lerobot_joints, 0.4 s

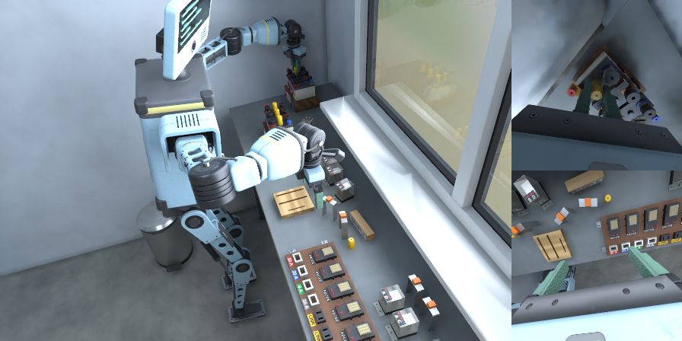R joints 1 109 8 119 106 -81 30, 333 -436 249, 0 1 -100, 0 -100 -1, 110. L joints 102 44 -105 42 -79 83 -154, 571 513 160, 0 0 -100, 49 -87 0, 19. Torso joints 511. Base. Camera 97 -1275 1113, 7 76 -65, 96 -22 -15
{"right_j1.pos": 0.7, "right_j2.pos": 108.6, "right_j3.pos": 8.1, "right_j4.pos": 118.8, "right_j5.pos": 106.5, "right_j6.pos": -80.6, "right_j7.pos": 30.1, "right_grip.pos": 100, "left_j1.pos": 101.9, "left_j2.pos": 44.4, "left_j3.pos": -104.6, "left_j4.pos": 41.8, "left_j5.pos": -79.2, "left_j6.pos": 83.3, "left_j7.pos": -153.9, "left_grip.pos": 18, "t1.pos": 511.4, "forward.pos": 0.0, "left.pos": 0.0, "turn_left.pos": 0.0}

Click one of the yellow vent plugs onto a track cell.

{"right_j1.pos": 0.8, "right_j2.pos": 108.4, "right_j3.pos": 8.0, "right_j4.pos": 118.8, "right_j5.pos": 106.4, "right_j6.pos": -80.6, "right_j7.pos": 30.0, "right_grip.pos": 100, "left_j1.pos": 101.9, "left_j2.pos": 44.5, "left_j3.pos": -104.7, "left_j4.pos": 42.3, "left_j5.pos": -79.4, "left_j6.pos": 83.1, "left_j7.pos": -153.7, "left_grip.pos": 0, "t1.pos": 512.2, "forward.pos": 0.0, "left.pos": -0.2, "turn_left.pos": 0.0}
